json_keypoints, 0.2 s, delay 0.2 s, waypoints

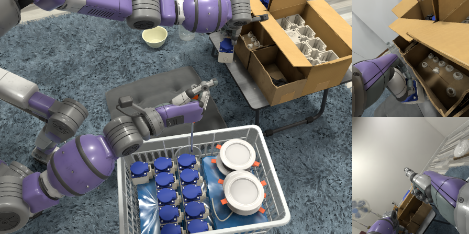R 545 253 578, -9 100 0, 100 9 0, 0, tips 66 95 79, 22 43 69, 5 43 69, -12 40 67. L 492 667 338, 5 -3 -100, 57 -82 5, 0, tips 18 -38 106, 19 -55 108, 7 -43 71, -10 -40 63. Camera 751 -225 1166, -29 50 -82, 89 44 -4
{"right": {"points": [555.2, 133.6, 578.1, 534.9, 252.3, 578.4, 554.8, 254.0, 578.4], "thumb": [66.4, 95.0, 79.2], "index": [22.3, 43.0, 69.1], "middle": [5.0, 43.0, 68.8], "ring": [-11.8, 40.4, 66.5]}, "left": {"points": [486.4, 671.2, 457.5, 498.0, 659.1, 338.2, 486.6, 675.5, 337.2], "thumb": [17.6, -38.0, 106.4], "index": [18.7, -54.7, 107.7], "middle": [6.7, -43.4, 70.7], "ring": [-9.9, -40.2, 62.8]}}

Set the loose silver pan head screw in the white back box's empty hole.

{"right": {"points": [553.9, 133.5, 578.8, 534.5, 252.4, 578.6, 554.4, 254.0, 578.6], "thumb": [64.0, 96.0, 79.4], "index": [22.6, 44.4, 66.0], "middle": [5.6, 44.6, 64.4], "ring": [-11.9, 41.5, 64.6]}, "left": {"points": [486.4, 670.6, 455.6, 498.0, 659.1, 336.3, 486.6, 675.5, 335.3], "thumb": [18.0, -40.2, 105.4], "index": [18.7, -52.9, 106.8], "middle": [6.6, -43.4, 70.5], "ring": [-9.9, -40.2, 62.7]}}
